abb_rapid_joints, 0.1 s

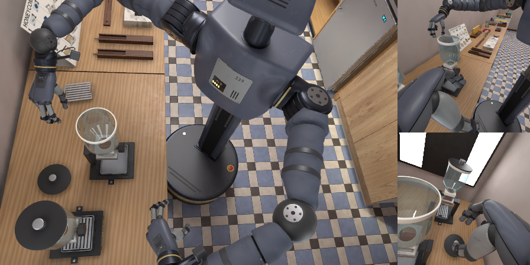R joints -23 78 22 107 106 -47 -18, 473 -390 1148, 8 30 -95, 90 38 20, 45, tips 15 19 124, 24 78 125, 6 79 125, -10 41 66, -21 39 59. L joints 98 22 -123 55 -13 92 116, 506 111 1182, -65 0 -76, 10 99 -8, 76, tips 15 -1 124, 23 -92 125, 7 -92 126, -10 -40 65, -21 -39 59. Torso joints 871. Base. Camera 618 126 2020, -40 -13 -91, -59 79 15
T_ROB_R: MoveAbsJ [-23.2,77.8,21.5,107.1,105.5,-47.2,-17.5], vmax, fine, tool0;
T_ROB_R: g_MoveTo 45.0;
T_ROB_R: Set_thumb [15.3,18.6,124.5];
T_ROB_R: Set_index [23.6,78.0,125.5];
T_ROB_R: Set_middle [6.0,79.2,125.1];
T_ROB_R: Set_ring [-9.9,40.7,65.6];
T_ROB_R: Set_little [-21.0,39.2,59.3];
T_ROB_L: MoveAbsJ [98.5,21.7,-123.0,55.4,-13.0,92.3,115.7], vmax, fine, tool0;
T_ROB_L: g_MoveTo 76.2;
T_ROB_L: Set_thumb [15.3,-1.2,124.4];
T_ROB_L: Set_index [23.4,-92.4,125.4];
T_ROB_L: Set_middle [6.6,-92.5,125.6];
T_ROB_L: Set_ring [-9.9,-39.8,65.4];
T_ROB_L: Set_little [-21.3,-38.8,59.5];
Set_torso [871.1];
Set_base [0.0,0.0,0.0];

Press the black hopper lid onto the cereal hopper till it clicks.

T_ROB_R: MoveAbsJ [-18.6,75.5,10.5,102.5,104.1,-36.9,-18.7], vmax, fine, tool0;
T_ROB_R: g_MoveTo 47.7;
T_ROB_R: Set_thumb [15.3,15.2,124.5];
T_ROB_R: Set_index [23.9,77.8,125.5];
T_ROB_R: Set_middle [6.0,78.1,124.9];
T_ROB_R: Set_ring [-10.0,40.9,66.3];
T_ROB_R: Set_little [-20.7,39.2,59.9];
T_ROB_L: MoveAbsJ [98.4,21.5,-123.0,55.1,-13.0,92.4,115.7], vmax, fine, tool0;
T_ROB_L: Set_thumb [15.4,-1.5,124.4];
T_ROB_L: Set_index [23.4,-92.6,125.3];
T_ROB_L: Set_middle [6.5,-92.7,125.6];
T_ROB_L: Set_ring [-10.0,-39.9,65.2];
T_ROB_L: Set_little [-21.0,-38.8,59.5];
